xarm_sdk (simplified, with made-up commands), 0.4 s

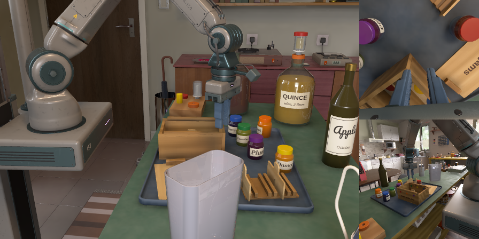R 539 -34 134, 0 0 -100, -53 -85 0, 22. Camera 478 -916 466, -6 94 -35, 100 6 -1
arm.set_servo_cartesian([538.9, -34.0, 133.9, -180.0, 0.3, -32.2])
arm.set_gripper_position(172)

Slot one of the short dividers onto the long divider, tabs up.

arm.set_servo_cartesian([581.8, -78.1, 131.1, -179.9, 0.0, -49.0])
